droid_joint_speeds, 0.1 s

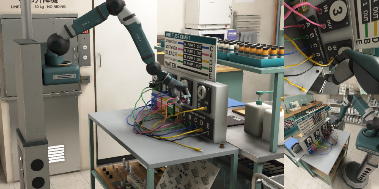R joints 26 50 104 -25 -45, 617 -289 209, 12 -53 -84, 99 14 5, 11, tips 15 28 125, 15 66 126, 7 43 75. Torso joints 880. Camera -392 -2022 707, 40 89 -22, 91 -41 0

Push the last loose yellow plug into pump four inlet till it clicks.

[0.14, 0.47, -0.35, -0.17, -0.26, 0.88, 0.000, 0.000, 0.000, 0.000, 0.000, 0.000, 0.000, 0.000, 0.000, 0.000]
